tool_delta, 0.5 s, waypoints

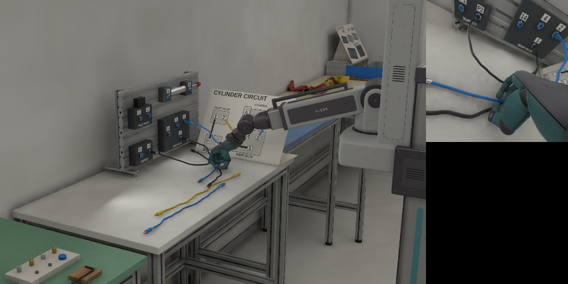R 24 805 2455, -9 98 -20, -76 6 65, 0, tips 17 35 104, 20 58 104, 7 34 78, -8 29 69, -17 30 61. Base. Camera 809, 0 27 96, 100 0 0

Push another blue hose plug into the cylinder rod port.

R500500500500500500510t500492500i497510502m499503508r499502508l500503510 B500500500
